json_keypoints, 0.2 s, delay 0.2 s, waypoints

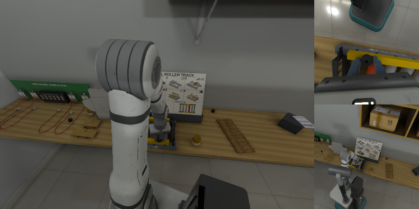R 83 -337 90, 1 0 -100, 88 48 0, 37. Base. Head -70 39. Camera -47 69 698, 26 -73 -63, -94 -34 0
{"arm": {"points": [81.9, -336.4, 209.5, 57.6, -350.6, 89.4, 107.6, -323.0, 89.6]}, "base": [0.0, 0.0, 0.000], "head": [-1.226, 0.676]}

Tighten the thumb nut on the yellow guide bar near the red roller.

{"arm": {"points": [82.3, -336.6, 209.8, 77.7, -364.7, 89.8, 87.6, -309.3, 89.7]}, "base": [0.0, 0.0, -0.001], "head": [-1.224, 0.677]}
